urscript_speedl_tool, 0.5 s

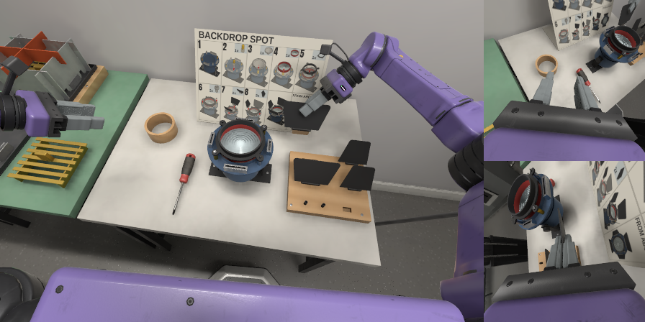R 180 479 459, -68 70 -22, 13 41 90, 5. L -349 403 364, 57 65 51, 66 0 -75, 42. Base. Head 4 59. Camera 1415, 0 86 52, 100 0 0

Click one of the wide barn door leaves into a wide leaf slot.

speedl(in_tool([0.211, -0.047, 0.030, -0.10, 0.00, -0.08]), a=5) # right
rq_move(255) # right
speedl(in_tool([0.000, 0.000, 0.000, 0.00, 0.00, 0.00]), a=5) # left
rq_move(142) # left
set_base([0.000, 0.000, 0.000])
set_head([0.00, 0.00])
